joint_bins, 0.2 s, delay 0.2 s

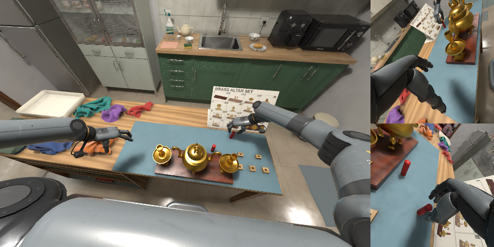R joints 55 50 -76 59 126 -49 -81, 607 -263 95, 0 0 -100, 24 97 0, 37, tips 17 20 123, 26 74 125, 6 74 125, -13 40 67. L joints 49 115 -87 130 126 -16 -54, 377 372 214, 1 0 -100, -70 72 0, 96, tips 16 13 122, 29 -106 123, 6 -106 125, -13 -40 66. Torso joints 805. Base. Camera 124 8 772, 60 7 -80, 11 -99 0

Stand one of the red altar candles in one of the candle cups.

126 123 130 121 127 127 124 70 128 130 128 127 126 128 128 126 128 128 128 128 128 128 128 128 128 128 128 255 128 128 128 128 128 128 128 128 128 128 128 128 128 128 128 128
